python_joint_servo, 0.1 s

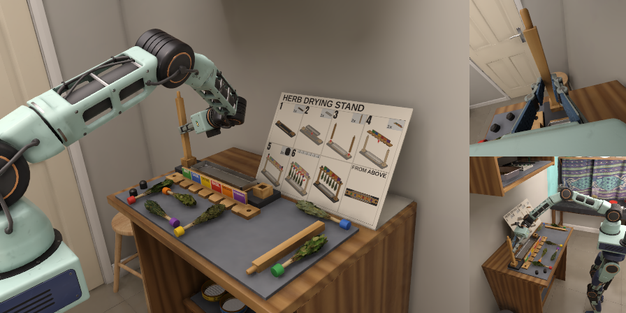R joints 1 68 25 65 60 54 -121, 652 398 166, 3 94 -35, 100 -3 0, 19. Torso joints 446. Base. Camera -26 -653 529, 60 72 -36, 74 -67 -10
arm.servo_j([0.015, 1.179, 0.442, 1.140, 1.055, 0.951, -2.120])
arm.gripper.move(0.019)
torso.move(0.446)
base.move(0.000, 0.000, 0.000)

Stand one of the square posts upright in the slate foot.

arm.servo_j([0.015, 1.191, 0.443, 1.135, 1.054, 0.949, -2.127])
arm.gripper.move(0.010)
